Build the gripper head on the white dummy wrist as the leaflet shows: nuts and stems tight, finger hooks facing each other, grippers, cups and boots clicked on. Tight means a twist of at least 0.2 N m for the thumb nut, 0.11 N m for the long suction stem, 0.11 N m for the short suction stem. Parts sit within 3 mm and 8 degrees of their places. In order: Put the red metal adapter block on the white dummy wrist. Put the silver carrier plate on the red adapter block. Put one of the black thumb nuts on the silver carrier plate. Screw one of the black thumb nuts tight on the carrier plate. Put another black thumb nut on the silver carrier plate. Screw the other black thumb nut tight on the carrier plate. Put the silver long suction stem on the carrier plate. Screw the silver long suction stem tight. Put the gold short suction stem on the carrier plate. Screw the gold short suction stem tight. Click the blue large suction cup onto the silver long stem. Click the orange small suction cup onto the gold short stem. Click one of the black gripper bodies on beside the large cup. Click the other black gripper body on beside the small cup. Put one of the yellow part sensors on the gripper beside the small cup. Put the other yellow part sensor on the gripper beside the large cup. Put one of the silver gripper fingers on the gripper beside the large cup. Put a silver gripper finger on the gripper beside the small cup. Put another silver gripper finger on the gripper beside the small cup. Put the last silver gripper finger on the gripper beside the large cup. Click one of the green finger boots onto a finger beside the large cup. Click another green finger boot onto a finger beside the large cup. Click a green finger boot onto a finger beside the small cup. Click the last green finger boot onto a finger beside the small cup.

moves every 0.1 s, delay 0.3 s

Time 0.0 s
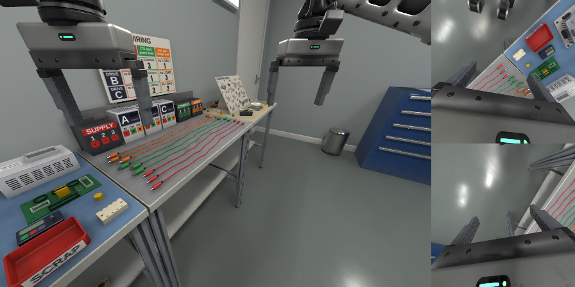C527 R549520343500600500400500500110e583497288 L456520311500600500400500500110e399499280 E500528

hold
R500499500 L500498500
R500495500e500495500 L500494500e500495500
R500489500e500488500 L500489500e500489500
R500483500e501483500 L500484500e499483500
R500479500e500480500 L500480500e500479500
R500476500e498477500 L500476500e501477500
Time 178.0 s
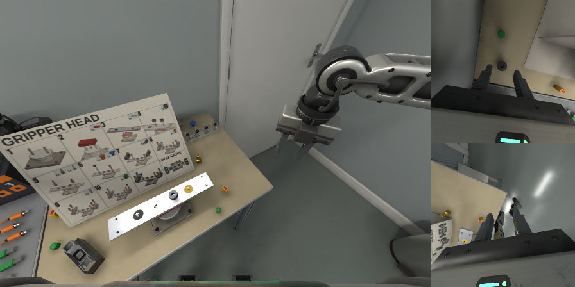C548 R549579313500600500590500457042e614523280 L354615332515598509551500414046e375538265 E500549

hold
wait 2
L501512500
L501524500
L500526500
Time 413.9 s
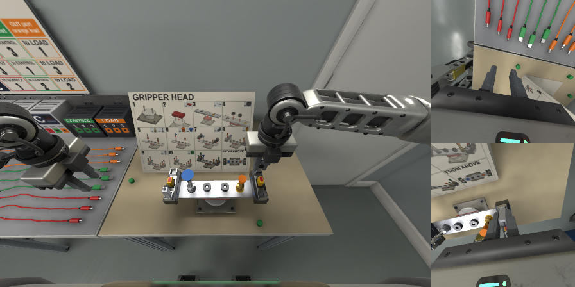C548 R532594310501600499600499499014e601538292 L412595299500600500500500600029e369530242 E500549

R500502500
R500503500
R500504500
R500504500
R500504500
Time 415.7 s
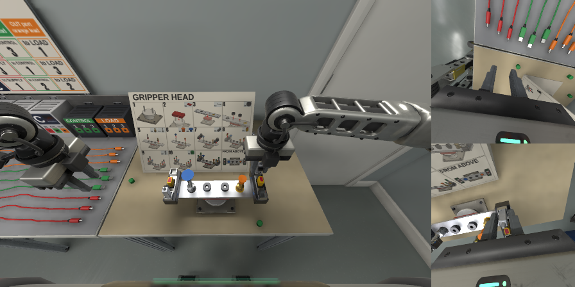C548 R532596310501600499600499499025e601540292 L412595299500600500500500600029e369530242 E500549

R514476518
R524482530501500500500
R531490538502500500500
R532497540503500500507
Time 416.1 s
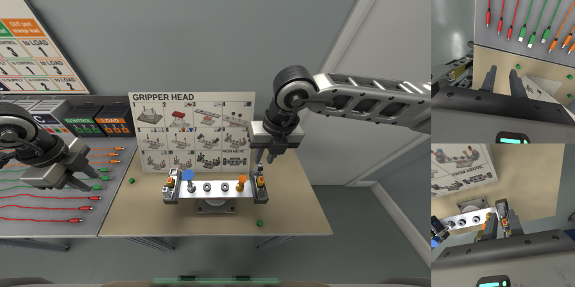C548 R534585312501600500600499499025e602534292 L412595299500600500500500600029e369530242 E500549

R532500541504500500500
R532501541504500500500
R532503540504499500500
R532507540505499500500
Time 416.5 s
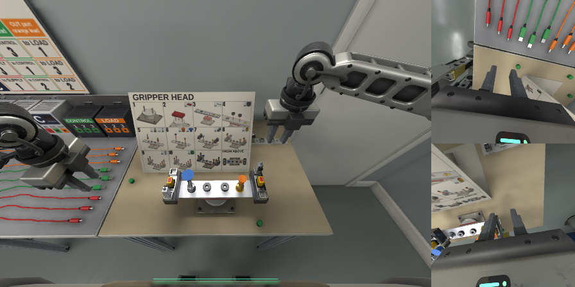C548 R547581328501600503600499499032e607532288 L412595299500600500500500600029e369530242 E500549

R531513539505500500500
R529520537504500500500
R527528534504500500500
R525533531504500500500
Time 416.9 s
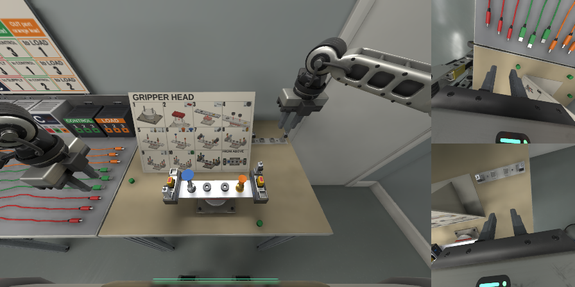C548 R561583346500600509600500500032e608532286 L412595299500600500500500600029e369530242 E500549

R521535528504500500500
R518534525504500500500e491510507
R514528519
R510520513502500499500
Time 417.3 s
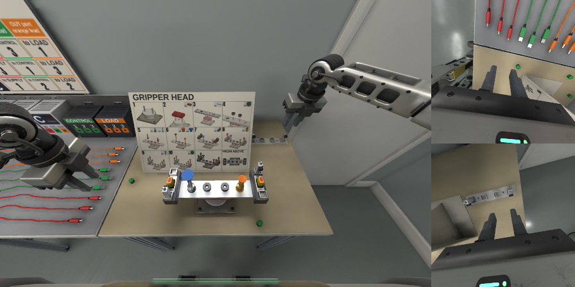C548 R573595360500599513600500500032e606537288 L412595299500600500500500600029e369530242 E500549

R505511507
R501504503501500500500
hold
R499500500
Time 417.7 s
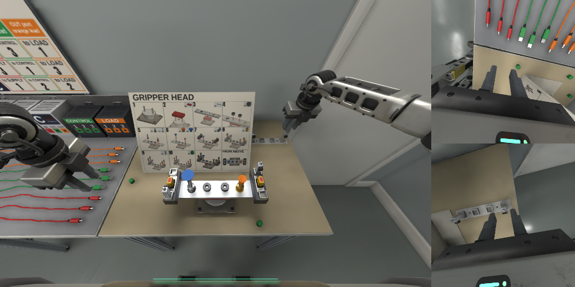C548 R579606367500599517600500500032e603541291 L412595299500600500500500600029e369530242 E500549

hold
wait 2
R500510500
R500521500
R499527500
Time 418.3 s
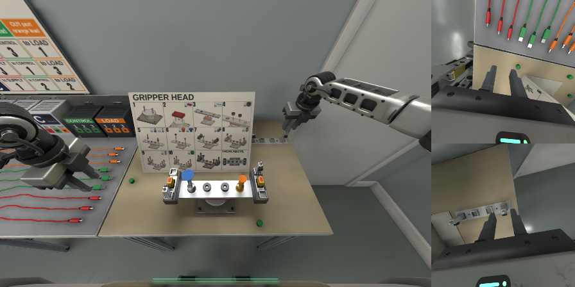C548 R579606368500599517600500500032e602541291 L412595299500600500500500600029e369530242 E500549

R499527500
R500522499
R500516500
R500508501
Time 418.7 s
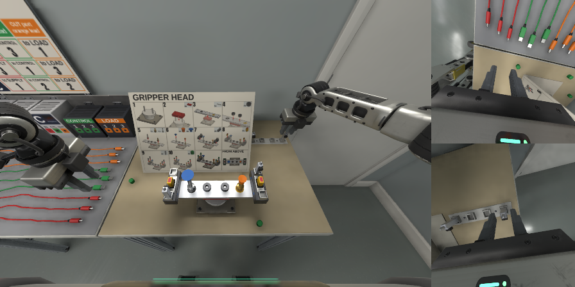C548 R579615368500599517600500500032e601544291 L412595299500600500500500600029e369530242 E500549

hold
hold
R500499500500499500469
hold
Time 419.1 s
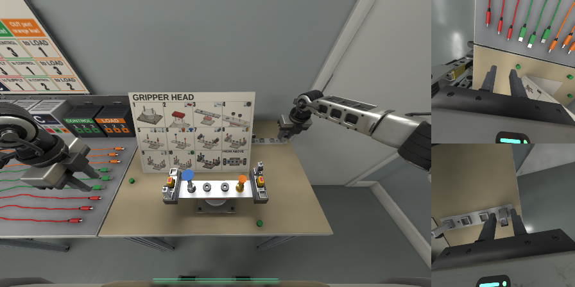C548 R579621368500599517600500500032e599548292 L412595299500600500500500600029e369530242 E500549

R500500500
hold
hold
hold
R500489499
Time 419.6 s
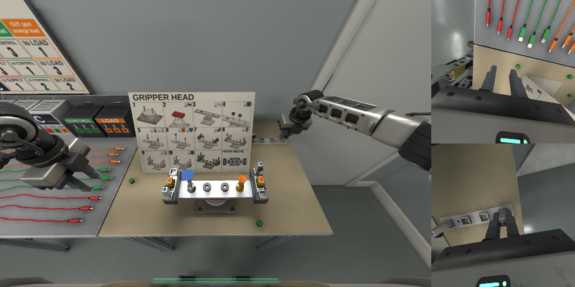C548 R579621368500599517600500501013e599548292 L412595299500600500500500600029e369530242 E500549

R499476498500499500500
R494467492500491500500
R489464484500482500500
R487466480500476500500
R486469479500472500500
